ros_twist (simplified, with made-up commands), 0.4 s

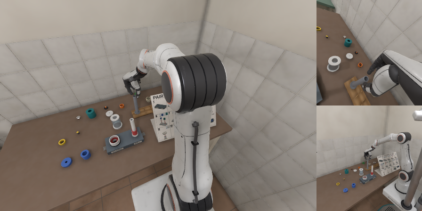R 663 16 195, -3 -2 -100, 87 49 -4, 18, tips 21 39 177, 22 94 178, 9 61 105, -14 57 94, -30 56 85. Base. Camera 16 124 737, 64 -28 -71, -40 -92 0

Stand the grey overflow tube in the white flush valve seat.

twist: {linear: {x: 0.000, y: 0.000, z: -0.048}, angular: {x: -0.01, y: -0.01, z: 0.02}}
gripper: {position: 0.007}
thumb: {thumb_x: 0.000, thumb_y: 0.019, thumb_z: 0.000}
index: {index_x: 0.003, index_y: -0.020, index_z: 0.000}
middle: {middle_x: 0.000, middle_y: 0.000, middle_z: 0.000}
ring: {ring_x: 0.000, ring_y: 0.000, ring_z: 0.000}
little: {little_x: 0.000, little_y: 0.000, little_z: 0.000}
cmd_vel: {linear: {x: 0.000, y: 0.000}, angular: {z: 0.000}}
